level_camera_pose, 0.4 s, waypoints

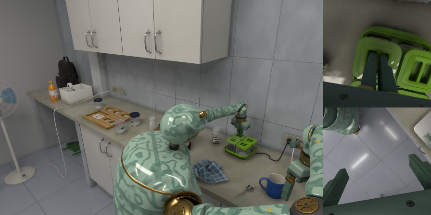R 429 533 547, -8 100 4, 95 7 29, 100. L 500 719 1271, 11 98 16, 65 5 -76, 5. Base. Camera 818, -1 37 93, 100 3 0
R607633387492600504595507529100 L625680568511598516565505424005 B500500500

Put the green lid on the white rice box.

L625684568510598516565505424000
